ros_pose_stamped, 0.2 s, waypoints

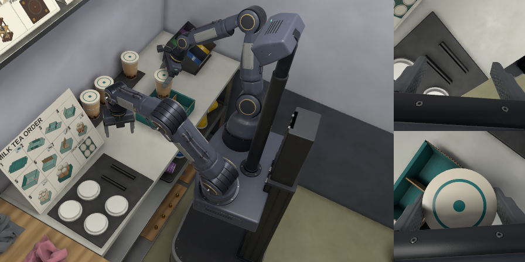R 480 -251 190, 35 23 -91, 56 -83 0, 86. L 506 116 197, 0 0 -100, -79 -61 0, 87. Base. Camera -65 1069 1564, 16 -61 -77, -93 -36 9
right_pose: {position: {x: 0.4801, y: -0.2505, z: 0.1898}, orientation: {x: -0.933, y: -0.285, z: -0.208, w: 0.062}}
right_gripper: {position: 0.0861}
left_pose: {position: {x: 0.5060, y: 0.1160, z: 0.1965}, orientation: {x: 0.897, y: -0.443, z: -0.002, w: 0.000}}
left_gripper: {position: 0.0875}
base: {forward: 0.0000, left: 0.0000, turn_left: 0.000}

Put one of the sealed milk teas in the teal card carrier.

right_pose: {position: {x: 0.3881, y: -0.2453, z: 0.1898}, orientation: {x: -0.925, y: -0.311, z: -0.205, w: 0.069}}
right_gripper: {position: 0.0782}
left_pose: {position: {x: 0.5058, y: 0.1157, z: 0.1969}, orientation: {x: 0.897, y: -0.443, z: -0.002, w: 0.000}}
base: {forward: -0.0001, left: 0.0000, turn_left: 0.000}
